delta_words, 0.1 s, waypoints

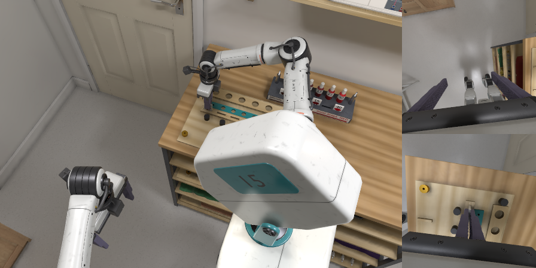R 27 1119 807, 0 100 0, 36 0 93, 5. L -226 866 252, 0 100 0, 38 0 93, 128. Base. Camera 1172, 0 86 51, 100 0 0

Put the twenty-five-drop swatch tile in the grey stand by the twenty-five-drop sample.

R up 9 tipaway 0 close 5 B500500500
